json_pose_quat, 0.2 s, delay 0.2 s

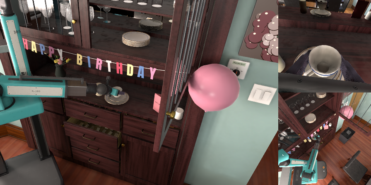R 96 777 943, -43 71 -56, 85 52 0, 83. Camera 1371 88 1948, -67 47 -57, 53 84 6
{"arm": {"position": [0.096, 0.777, 0.943], "rotation": [0.409, -0.433, -0.769, -0.230], "gripper": 0.083}}

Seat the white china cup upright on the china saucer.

{"arm": {"position": [0.082, 0.790, 0.935], "rotation": [0.410, -0.430, -0.772, -0.228], "gripper": 0.073}}
